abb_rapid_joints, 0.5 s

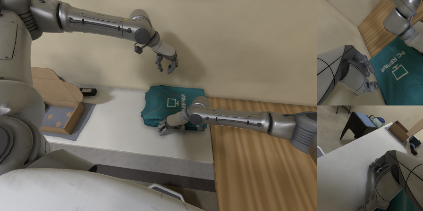R joints 63 28 -89 102 83 -40 -35, 462 74 15, 0 1 -100, -39 92 1, 102, tips 9 -6 133, 25 111 135, 6 113 135, -11 113 131. L joints 83 68 -85 113 95 -41 -19, 640 182 272, 14 9 -99, -24 97 5, 21, tips 15 -32 134, 25 -69 135, 7 -69 135, -11 -70 131. Torso joints 805. Base. Head 20 53. Camera 124 26 695, 57 21 -80, 35 -94 0
T_ROB_R: MoveAbsJ [62.6,28.3,-89.4,101.8,83.4,-40.1,-34.6], vmax, fine, tool0;
T_ROB_R: g_MoveTo 101.8;
T_ROB_R: Set_thumb [9.4,-6.4,132.8];
T_ROB_R: Set_index [25.0,110.5,135.5];
T_ROB_R: Set_middle [6.5,112.7,135.3];
T_ROB_R: Set_ring [-11.5,113.2,131.1];
T_ROB_L: MoveAbsJ [82.6,67.8,-84.9,113.0,95.1,-41.0,-18.9], vmax, fine, tool0;
T_ROB_L: g_MoveTo 21.3;
T_ROB_L: Set_thumb [15.4,-31.6,134.2];
T_ROB_L: Set_index [24.6,-69.1,135.0];
T_ROB_L: Set_middle [6.5,-69.1,135.2];
T_ROB_L: Set_ring [-11.2,-70.4,131.5];
Set_torso [804.6];
Set_base [0.0,0.0,0.0];
Set_head [20.2,52.7];

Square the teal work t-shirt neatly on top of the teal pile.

T_ROB_R: MoveAbsJ [62.3,28.6,-89.9,103.0,80.9,-39.9,-31.9], vmax, fine, tool0;
T_ROB_R: g_MoveTo 101.9;
T_ROB_R: Set_thumb [9.8,-5.4,133.2];
T_ROB_R: Set_index [25.2,112.4,134.7];
T_ROB_R: Set_middle [7.0,112.9,135.4];
T_ROB_R: Set_ring [-16.4,112.3,132.1];
T_ROB_L: MoveAbsJ [82.6,67.8,-84.8,112.9,95.2,-41.1,-19.0], vmax, fine, tool0;
T_ROB_L: g_MoveTo 21.4;
T_ROB_L: Set_thumb [15.3,-31.8,134.1];
T_ROB_L: Set_index [24.7,-69.2,135.0];
T_ROB_L: Set_middle [6.5,-69.0,135.2];
Set_base [0.0,0.1,0.0];
Set_head [20.4,52.7];
